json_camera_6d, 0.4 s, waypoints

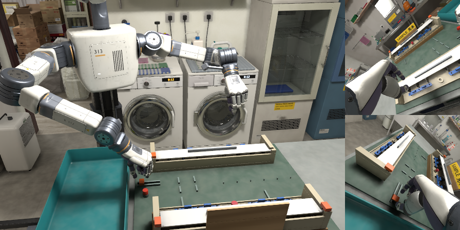R -114 217 977, -5 88 47, 100 1 9, 15, tips 14 25 124, 15 68 126, 6 43 74, -10 40 66, -21 39 59. L 243 -21 1093, 7 92 38, -15 -37 92, 7, tips 15 -31 124, 15 -62 125, 6 -43 74, -10 -40 66, -22 -39 59. Camera 717, -1 -88 -47
{"right": {"position": [-0.114, 0.217, 0.977], "rotation": [-0.080, -0.470, 0.879, 0.995, 0.007, 0.095], "gripper": 0.015, "thumb": [0.014, 0.025, 0.124], "index": [0.015, 0.068, 0.126], "middle": [0.006, 0.043, 0.074], "ring": [-0.010, 0.040, 0.066], "little": [-0.021, 0.039, 0.059]}, "left": {"position": [0.243, -0.021, 1.093], "rotation": [-0.986, 0.126, -0.113, -0.152, -0.370, 0.916], "gripper": 0.007, "thumb": [0.015, -0.031, 0.124], "index": [0.015, -0.062, 0.125], "middle": [0.006, -0.043, 0.074], "ring": [-0.010, -0.040, 0.066], "little": [-0.022, -0.039, 0.059]}}

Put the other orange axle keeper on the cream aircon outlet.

{"right": {"position": [-0.113, 0.234, 0.988], "rotation": [-0.081, -0.470, 0.879, 0.995, 0.006, 0.095], "gripper": 0.004, "thumb": [0.015, 0.035, 0.123], "index": [0.016, 0.059, 0.124], "middle": [0.006, 0.043, 0.073], "ring": [-0.010, 0.040, 0.065], "little": [-0.021, 0.039, 0.058]}, "left": {"position": [0.242, -0.021, 1.094], "rotation": [-0.986, 0.126, -0.113, -0.152, -0.370, 0.916], "gripper": 0.007, "thumb": [0.015, -0.031, 0.124], "index": [0.015, -0.062, 0.125], "middle": [0.006, -0.044, 0.073], "ring": [-0.010, -0.040, 0.067], "little": [-0.021, -0.039, 0.058]}}
